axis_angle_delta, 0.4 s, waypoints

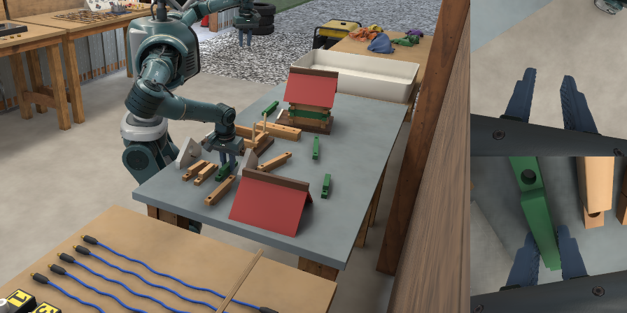R 269 -324 22, 11 18 -98, -87 49 0, 20. L 364 370 282, 0 2 -100, -95 -30 0, 28. Base. Camera 200 -1610 736, 6 88 -47, 100 -5 4

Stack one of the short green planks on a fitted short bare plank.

right position: 0.0 0.0 0.6; rotation: 0.87 0.28 -0.41 0.5; gripper: 0.0
left position: 0.0 0.0 -0.1; rotation: -0.82 0.27 -0.51 0.9
base: 0.0 0.0 0.0
